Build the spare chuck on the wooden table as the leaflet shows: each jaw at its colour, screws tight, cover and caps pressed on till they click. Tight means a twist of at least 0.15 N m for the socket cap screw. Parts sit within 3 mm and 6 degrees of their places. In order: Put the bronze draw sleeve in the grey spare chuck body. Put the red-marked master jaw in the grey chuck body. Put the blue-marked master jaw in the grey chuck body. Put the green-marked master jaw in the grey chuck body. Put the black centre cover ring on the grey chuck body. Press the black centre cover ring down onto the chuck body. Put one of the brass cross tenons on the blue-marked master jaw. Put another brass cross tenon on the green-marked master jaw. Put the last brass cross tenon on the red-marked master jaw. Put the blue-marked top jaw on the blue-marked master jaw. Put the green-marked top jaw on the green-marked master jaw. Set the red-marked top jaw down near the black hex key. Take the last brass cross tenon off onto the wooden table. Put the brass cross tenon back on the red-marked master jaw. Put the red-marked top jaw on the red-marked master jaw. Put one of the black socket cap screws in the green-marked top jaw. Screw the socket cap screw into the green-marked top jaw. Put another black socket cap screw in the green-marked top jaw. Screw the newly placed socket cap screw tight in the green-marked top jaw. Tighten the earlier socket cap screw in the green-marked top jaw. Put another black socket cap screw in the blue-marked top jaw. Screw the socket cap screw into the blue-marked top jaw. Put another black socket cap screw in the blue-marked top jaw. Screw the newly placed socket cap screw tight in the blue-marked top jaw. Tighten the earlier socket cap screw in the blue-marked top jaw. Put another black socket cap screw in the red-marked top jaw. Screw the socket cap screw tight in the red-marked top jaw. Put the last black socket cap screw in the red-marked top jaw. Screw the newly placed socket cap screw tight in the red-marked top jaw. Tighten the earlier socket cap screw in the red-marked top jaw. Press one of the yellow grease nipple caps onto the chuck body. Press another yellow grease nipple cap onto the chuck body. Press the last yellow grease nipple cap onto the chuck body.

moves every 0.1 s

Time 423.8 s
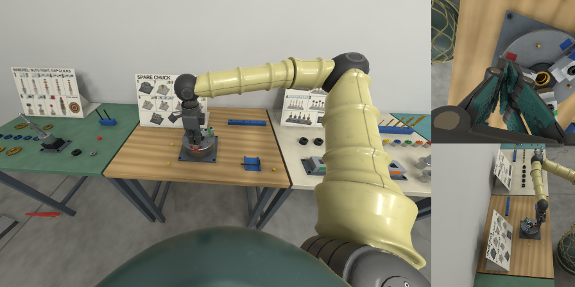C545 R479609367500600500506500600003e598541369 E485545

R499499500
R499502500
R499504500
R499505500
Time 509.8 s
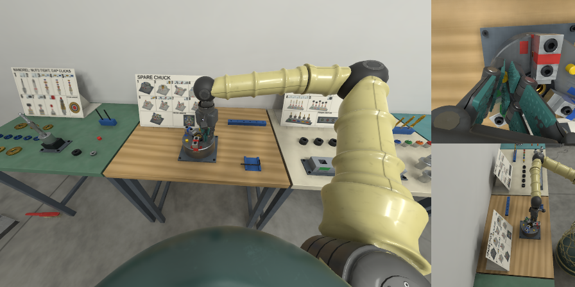C545 R493615377500600500408500540008e611545364 E485545

R500500500
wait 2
R499501500
R499503500
R499504500
R500505500499500500500
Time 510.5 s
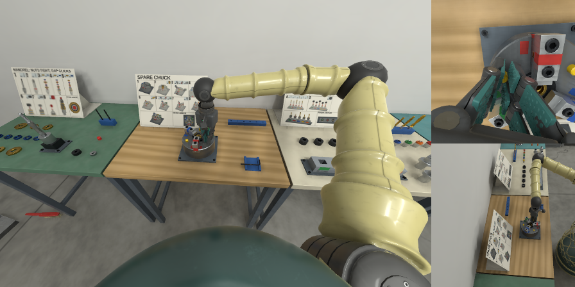C545 R493616378500600500408500540008e611546364 E485545

R500505500
R500505500
R500505499
R500505500
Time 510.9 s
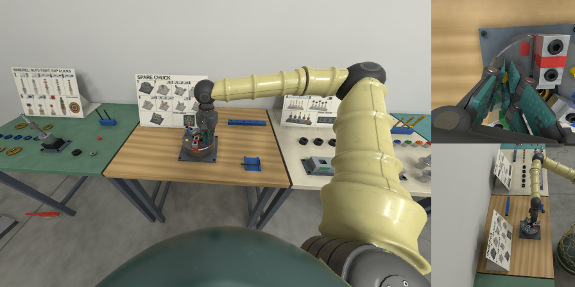C545 R493618377500600499408501540008e611547365 E485545

R500504500
R500506500e501505501
R500507500500500500500e501506501
R500505500e501505501
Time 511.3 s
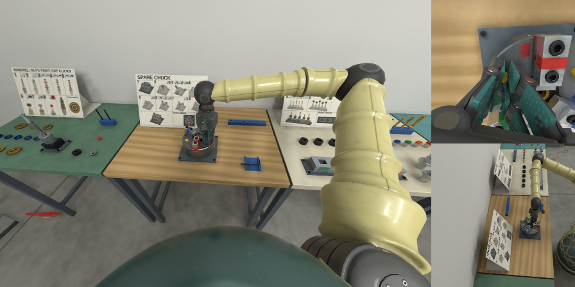C544 R493619378500600499408500540008e611547365 E485545

R500502500
R500500500
hold
hold
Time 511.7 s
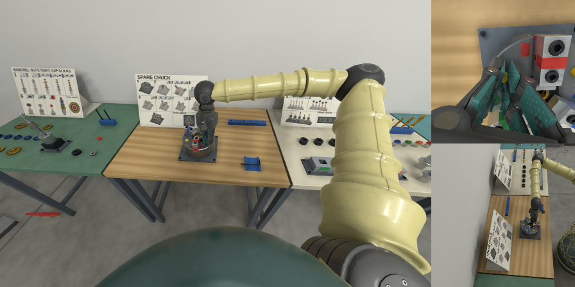C545 R493619377500600499408500540008e611548365 E485545

R500500500500500500510
hold
hold
hold
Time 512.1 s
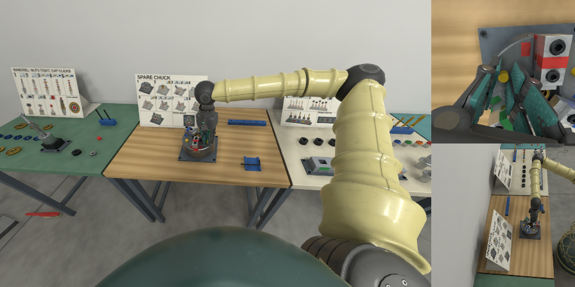C545 R493619377500600499408500540018e611548365 E485545

R500499500
R500495500
R500489500501500500500
R499481500
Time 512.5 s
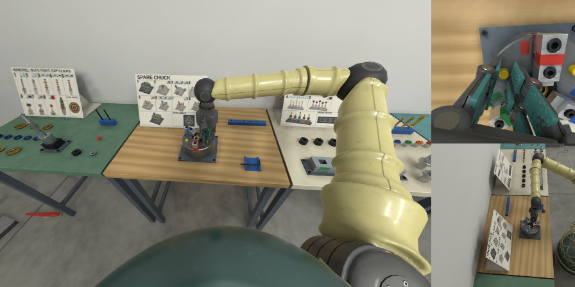C545 R493616378500600500408500540018e611546364 E485545

R500474499501500499506e501490497
R505470499
R512470498500500500519
R524473496
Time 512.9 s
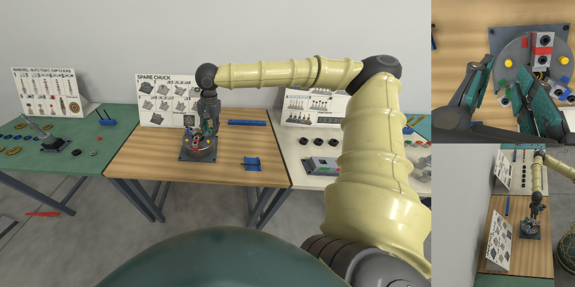C545 R497603377500600500408500540037e614541361 E485545

R536476495500500500517e533499479
R544479494e539504475
R547481494499500499516e540505473
R545482494e539505472
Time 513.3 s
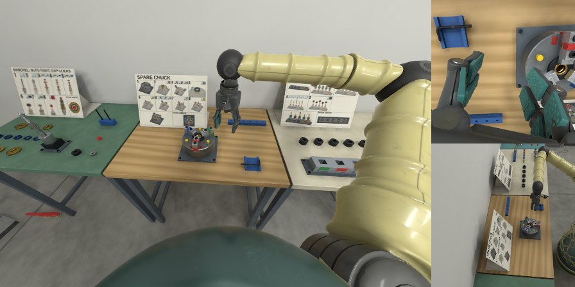C545 R515594374499600500408499540065e630542351 E485545

R540484494500500499506e533505474
R529488496e523504481
R518493497
R507497499
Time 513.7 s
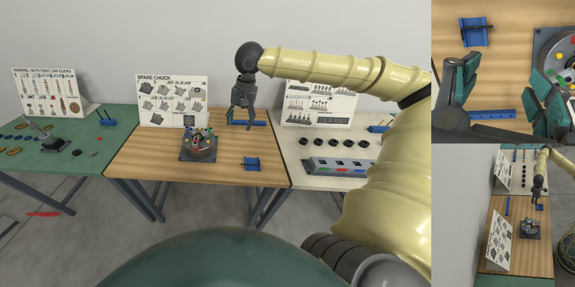C545 R526590373500600501408499540070e641544342 E485545

hold
hold
hold
hold
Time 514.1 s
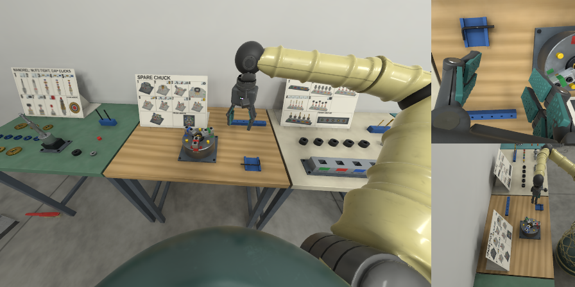C545 R527590373500600500408500540070e641544342 E485545

hold
hold
hold
hold
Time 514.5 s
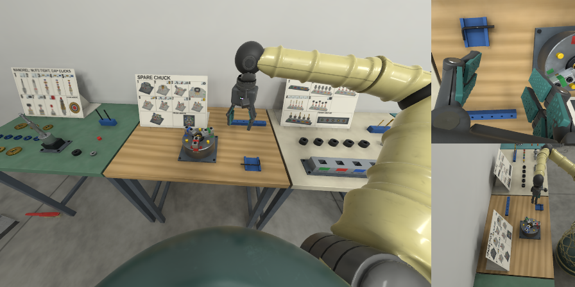C545 R527590373500600500408500540070e641544342 E485545

hold
hold
hold
hold
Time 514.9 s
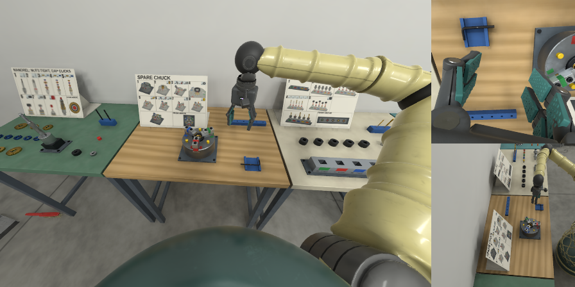C545 R527590373500600500408500540070e641544342 E485545

done
